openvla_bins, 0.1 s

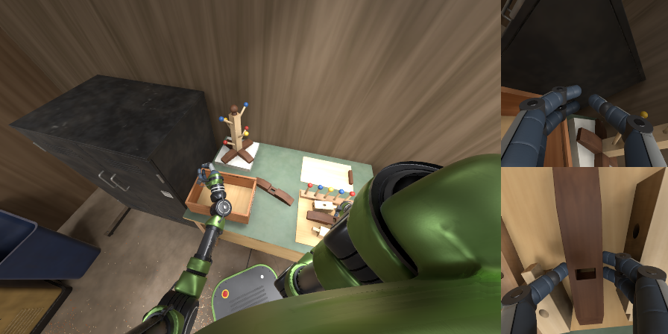R 432 270 841, -1 60 80, -29 77 -57, 38, tips 0 -27 145, 12 28 147, -12 28 147. L -233 9 821, -62 -47 63, 41 -88 -24, 10, tips 0 14 145, 12 -13 147, -12 -13 147. Camera 882, 0 -60 -80

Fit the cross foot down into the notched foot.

129 125 123 128 128 128 48 128 128 128 128 128 128 128 128 128 128 128 128 128 128 128 20 128 128 128 128 128 128 128 128 128
